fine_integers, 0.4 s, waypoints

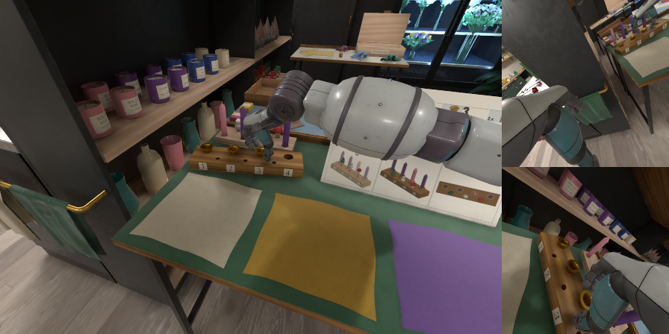R 862 20 64, 16 -8 -98, 78 62 8, 57, tips 21 18 153, 30 94 154, 6 97 154. L 409 599 154, 0 0 -100, -100 0 0, 119, tips 21 13 152, 30 -130 154, 6 -130 154. Base. Head 4 37. Camera 264 6 446, 80 6 -60, 7 -100 0
86183,2042,6443,13065,26640,17,5696,2117,1793,15258,2968,9355,15434,580,9702,15363,40902,59934,15406,22209,-22214,2,11900,2138,1349,15194,2989,-12958,15360,575,-13009,15448,0,0,0,692,6465

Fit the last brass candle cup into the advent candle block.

86182,2038,6430,13065,26640,15,5409,2126,2077,15346,2965,9518,15431,544,9623,15426,40898,59925,15409,22204,-22220,3,11900,2138,1349,15194,2989,-12958,15360,574,-13009,15448,4,6,1,702,6462
